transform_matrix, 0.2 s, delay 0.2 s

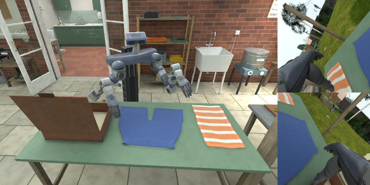R 394 -394 1014, 0 0 -100, 100 0 0, 96, tips 15 -12 123, 21 106 124, 4 106 125, -13 107 122, -28 104 102. L 591 130 1103, 45 19 -87, -79 55 -28, 96, tips 15 12 123, 21 -106 124, 4 -106 125, -13 -107 122, -28 -104 102. Base. Camera 1283 -701 1744, -74 43 -52, 51 86 -2
right matrix: 0.000 1.000 -0.002 0.394 1.000 0.000 0.002 -0.394 0.002 -0.002 -1.000 1.014; gripper: 0.096; thumb: 0.015 -0.012 0.123; index: 0.021 0.106 0.124; middle: 0.004 0.106 0.125; ring: -0.013 0.107 0.122; little: -0.028 0.104 0.102
left matrix: -0.424 -0.788 0.447 0.591 -0.814 0.548 0.194 0.130 -0.397 -0.282 -0.873 1.103; gripper: 0.096; thumb: 0.015 0.012 0.123; index: 0.021 -0.106 0.124; middle: 0.004 -0.106 0.125; ring: -0.013 -0.107 0.122; little: -0.028 -0.104 0.102
base: 0.000 0.000 0.000

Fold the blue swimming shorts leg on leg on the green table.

right matrix: 0.000 1.000 -0.001 0.394 1.000 0.000 0.001 -0.393 0.001 -0.001 -1.000 1.014
left matrix: -0.558 -0.744 0.368 0.581 -0.736 0.649 0.194 0.167 -0.383 -0.162 -0.909 1.050
